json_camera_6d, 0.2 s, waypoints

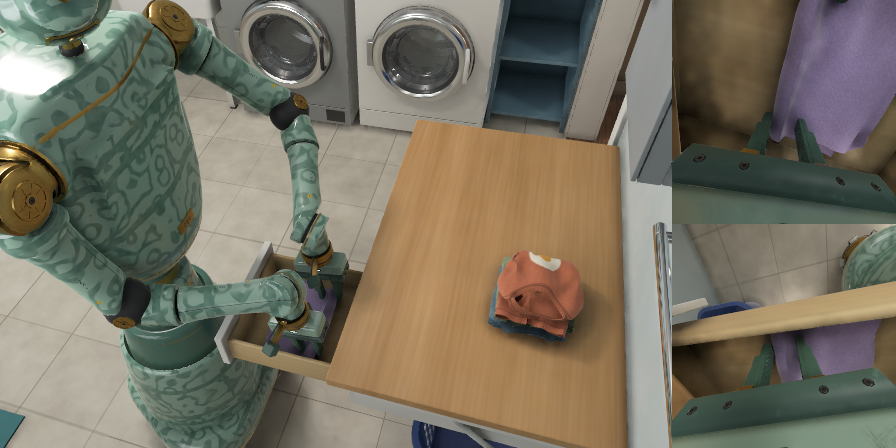R -56 269 1228, 22 66 72, -93 -6 35, 32. L -13 163 1320, 21 74 64, -93 -5 36, 33. Base. Camera 1790, -6 -68 -73
{"right": {"position": [-0.056, 0.269, 1.228], "rotation": [-0.277, 0.748, -0.603, -0.934, -0.063, 0.351], "gripper": 0.032}, "left": {"position": [-0.013, 0.163, 1.320], "rotation": [-0.296, 0.671, -0.680, -0.933, -0.050, 0.357], "gripper": 0.033}, "base": [0.000, 0.000, 0.000]}

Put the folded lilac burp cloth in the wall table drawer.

{"right": {"position": [-0.054, 0.268, 1.227], "rotation": [-0.276, 0.747, -0.605, -0.931, -0.051, 0.362], "gripper": 0.042}, "left": {"position": [-0.012, 0.163, 1.319], "rotation": [-0.288, 0.674, -0.680, -0.932, -0.034, 0.361], "gripper": 0.043}, "base": [0.000, 0.000, 0.000]}
